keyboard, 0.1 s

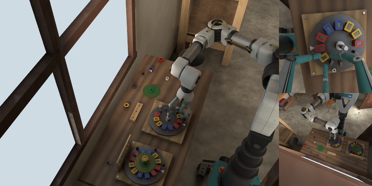R 204 1324 949, -9 100 -1, -54 -4 84, 30, tips 0 -20 199, 18 11 199, -19 11 199. Base. Camera 1386, 0 77 64, 100 0 0

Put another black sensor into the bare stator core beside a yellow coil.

> a9 r3 w17 k1 e10 middle -1 -1 0
